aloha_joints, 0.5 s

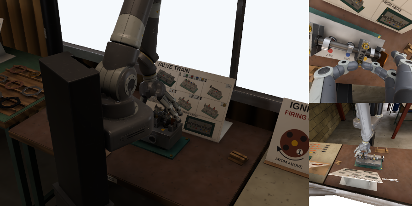R joints -22 32 15 137 -65 24 139, 372 170 159, 10 -14 -99, 58 -80 17, 7, tips 0 -18 158, 30 95 176, 0 12 160, -30 102 174. Torso joints 932. Base. Camera -540 -967 1078, 53 68 -51, 79 -62 0
[-0.377, 0.560, 0.268, 2.395, -1.129, 0.428, 2.427, 0.05, 0.000, -0.018, 0.158, 0.030, 0.095, 0.176, 0.000, 0.012, 0.160, -0.030, 0.102, 0.174, 0.932, 0.000, 0.000, 0.000]

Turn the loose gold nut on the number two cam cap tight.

[-0.394, 0.515, 0.170, 2.505, -1.807, 0.183, 2.166, 0.10, 0.000, -0.020, 0.158, 0.030, 0.113, 0.166, 0.000, 0.018, 0.160, -0.030, 0.116, 0.165, 0.931, 0.000, 0.000, 0.000]
